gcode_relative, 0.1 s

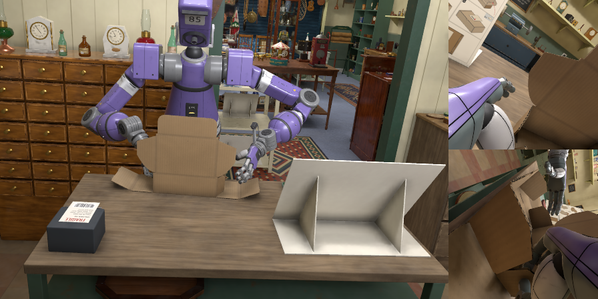R 449 -110 36, 63 1 -78, 6 100 6, 0, tips 16 36 106, 20 50 107, 6 46 61, -10 43 56. L 420 143 83, 18 -91 -38, -98 -21 4, 96, tips 15 36 107, 21 -130 107, 4 -130 109, -13 -131 105. Base. Camera 1776 22 630, -94 7 -33, 5 100 7

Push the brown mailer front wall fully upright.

T2 G91 G1 X-2.8 Y-11.1 Z-3.1
